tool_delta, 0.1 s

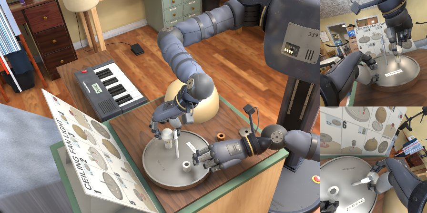R -42 685 611, 0 100 0, -97 0 23, 33, tips 14 21 124, 24 68 126, 6 69 125, -10 43 56, -22 42 51. L 57 718 534, -65 74 18, 72 52 46, 19, tips 15 -30 124, 24 -64 125, 6 -64 125, -10 -40 66, -22 -39 59. Camera 778, -6 67 74, 100 9 0

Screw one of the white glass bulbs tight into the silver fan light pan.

R501501502499499535486t501501500i500499500r500500500l500500500 L495506508499499499523t492523502i500500500m500500500r500500500l500500500
